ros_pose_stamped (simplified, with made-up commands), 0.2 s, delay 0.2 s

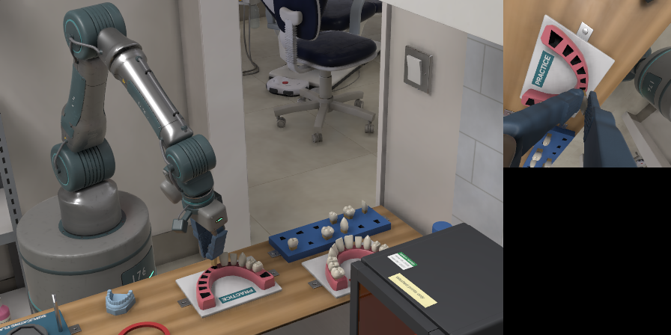R 475 -169 64, -2 20 -98, -91 40 10, 8. Camera 1175 -1347 958, -40 80 -46, 90 43 -4
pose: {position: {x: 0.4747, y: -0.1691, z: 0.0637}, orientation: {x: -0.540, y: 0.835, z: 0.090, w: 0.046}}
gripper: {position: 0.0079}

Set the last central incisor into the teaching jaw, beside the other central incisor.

pose: {position: {x: 0.4748, y: -0.1687, z: 0.0483}, orientation: {x: -0.540, y: 0.835, z: 0.091, w: 0.045}}
gripper: {position: 0.0000}
